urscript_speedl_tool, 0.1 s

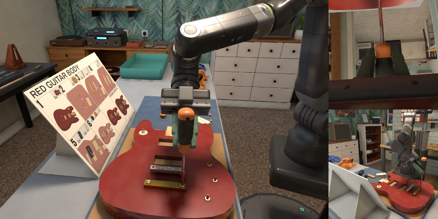R 43 278 379, -5 60 -80, 100 0 -7, 27. Camera 471, 0 47 88, 100 0 0

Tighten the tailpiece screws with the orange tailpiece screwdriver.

speedl(in_tool([0.000, 0.006, 0.000, 0.47, -0.03, 0.34]), a=5)
rq_move(255)
